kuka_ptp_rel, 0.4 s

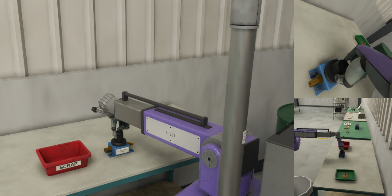R joints 7 88 168 -35 -75 72, 738 -176 92, -1 1 -100, 28 -96 -1, 18, tips 16 20 122, 15 72 123, 6 33 79, -8 29 71, -16 30 62. Torso joints 665. Camera -368 817 759, 65 -70 -31, -73 -68 1

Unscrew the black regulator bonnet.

PTP_REL {A1 6.66, A2 -0.06, A3 -36.8, A4 25.71, A5 18.97, A6 -53.41}
GRIP(2.5)
SET_thumb({thumb_x -0.3, thumb_y -2.0, thumb_z 1.6})
SET_index({index_x -0.4, index_y 3.5, index_z 1.7})
SET_middle({middle_x 0.4, middle_y -1.3, middle_z -4.8})
SET_ring({ring_x 0.2, ring_y -0.8, ring_z -4.4})
SET_little({little_x -0.2, little_y -0.1, little_z -1.6})
